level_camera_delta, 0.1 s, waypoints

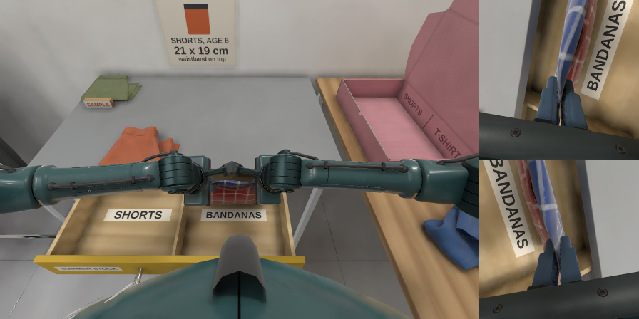R 47 511 368, -18 85 49, 0 -50 87, 5. L -78 510 365, 19 85 48, 1 49 -87, 7. Base. Head 0 48. Camera 1317, 0 74 67, 100 0 0

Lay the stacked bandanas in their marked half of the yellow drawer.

R500504484509499500501 L500504484510500500499 B501500500
